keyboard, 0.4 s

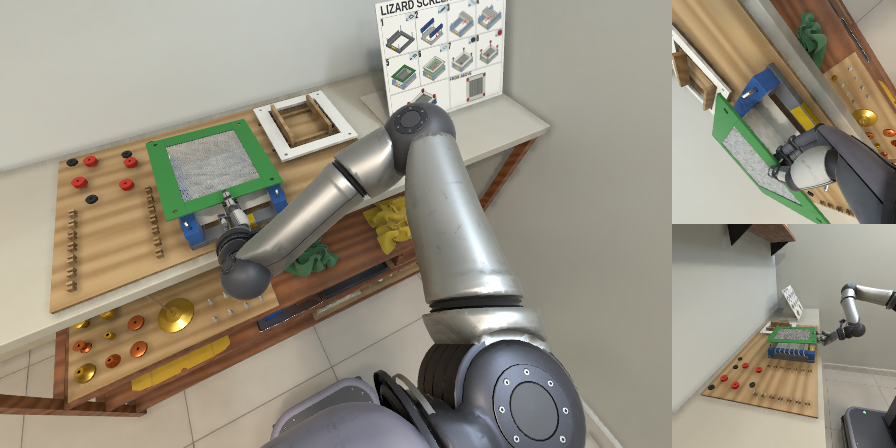R -206 423 351, -43 -28 86, -15 96 23, 0, tips 12 33 104, 19 45 104, 4 45 105, -9 36 47. Base. Head -27 56. Camera 1415, 0 83 56, 100 0 0

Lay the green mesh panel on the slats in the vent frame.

> d2 f14 s1 i2 e1 l2
